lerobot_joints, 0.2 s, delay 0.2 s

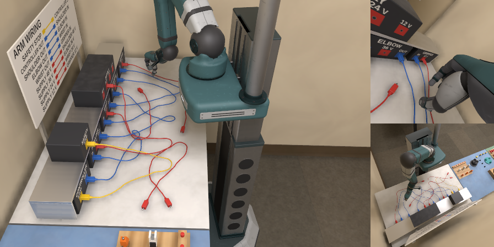R joints 67 50 138 -60 -4, 241 -389 937, 6 -24 -97, 43 -87 24, 18, tips 15 24 124, 15 70 126, 6 44 74. Torso joints 795. Base. Camera 281 994 1814, -11 -74 -66, -99 14 1
{"j1.pos": 66.8, "j2.pos": 49.9, "j3.pos": 138.5, "j4.pos": -59.5, "j5.pos": -4.0, "grip.pos": 18, "thumb_x.pos": 15.3, "thumb_y.pos": 24.1, "thumb_z.pos": 124.3, "index_x.pos": 15.0, "index_y.pos": 69.9, "index_z.pos": 125.6, "middle_x.pos": 6.1, "middle_y.pos": 43.6, "middle_z.pos": 73.9, "t1.pos": 795.0, "forward.pos": 0.0, "left.pos": 0.0, "turn_left.pos": 0.0}

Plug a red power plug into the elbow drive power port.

{"j1.pos": 68.6, "j2.pos": 59.1, "j3.pos": 136.7, "j4.pos": -70.7, "j5.pos": 21.8, "grip.pos": 18, "thumb_x.pos": 15.8, "thumb_y.pos": 23.6, "thumb_z.pos": 124.3, "index_x.pos": 14.9, "index_y.pos": 69.4, "index_z.pos": 125.5, "middle_x.pos": 6.2, "middle_y.pos": 43.1, "middle_z.pos": 74.0, "t1.pos": 795.1, "forward.pos": 0.1, "left.pos": 0.0, "turn_left.pos": 0.0}
